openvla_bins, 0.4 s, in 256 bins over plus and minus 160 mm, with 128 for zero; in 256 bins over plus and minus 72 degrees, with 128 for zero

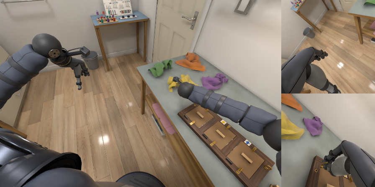R 340 36 679, 28 58 76, 86 -50 7, 0, tips 15 41 124, 23 49 125, 5 53 125, -10 43 56, -22 42 51. L -280 -66 567, 1 77 64, 6 64 -77, 96, tips 15 12 123, 21 -106 124, 4 -106 125, -13 -107 122, -28 -104 102. Base. Camera 611, 0 -66 -75

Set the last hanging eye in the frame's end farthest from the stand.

128 135 136 127 130 130 0 128 128 128 128 128 128 128 128 128 128 128 128 128 128 128 128 128 128 128 128 128 255 128 128 128 128 128 128 128 128 128 128 128 128 128 128 128 128 128 128
